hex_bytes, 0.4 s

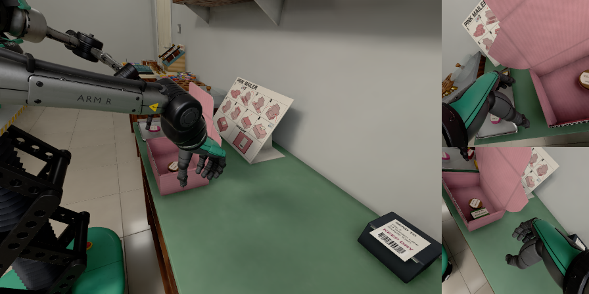R -38 290 376, -14 99 2, 56 6 83, 43, tips 15 18 125, 21 76 125, 4 76 125, -12 77 122, -27 78 109. L -213 345 768, 0 100 -1, -80 0 -60, 94, tips 15 8 124, 21 -102 126, 4 -101 126, -12 -102 122, -28 -99 105. Base. Camera 457, 5 49 87, 100 -9 0

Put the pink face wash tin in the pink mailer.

8008008008008008008CE8008008008008008008008008008008008008008008003237178538067FC68E04E800800800800800800800800800800800800800800800800800800
